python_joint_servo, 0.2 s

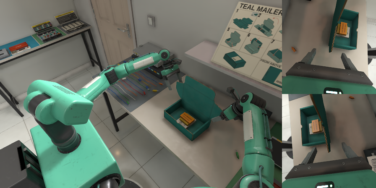R joints 92 34 -89 68 118 -77 -59, 732 -160 149, -3 52 -85, 100 1 -3, 87. L joints 78 32 -62 69 99 -89 -53, 730 169 150, -1 -52 -85, -100 -2 2, 87. Torso joints 591. Base. Camera 116 -423 895, 37 62 -69, 80 -59 -10
right.servo_j([1.613, 0.594, -1.558, 1.184, 2.064, -1.337, -1.026])
right.gripper.move(0.087)
left.servo_j([1.357, 0.566, -1.074, 1.210, 1.720, -1.545, -0.928])
left.gripper.move(0.087)
torso.move(0.591)
base.move(0.000, 0.000, 0.000)

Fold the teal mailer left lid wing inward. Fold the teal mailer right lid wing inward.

right.servo_j([1.615, 0.594, -1.558, 1.184, 2.064, -1.338, -1.025])
left.servo_j([1.372, 0.540, -1.102, 1.209, 1.726, -1.523, -0.905])
